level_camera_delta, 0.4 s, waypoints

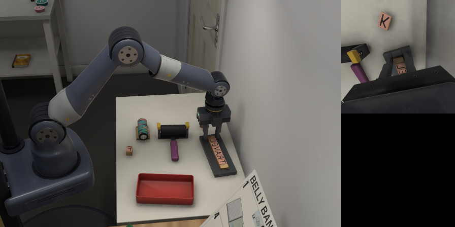R 162 969 1098, -1 100 0, 98 1 21, 33. Base. Camera 1000, 1 62 78, 100 -1 0

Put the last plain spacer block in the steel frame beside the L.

R500501500500500500506 B500500501
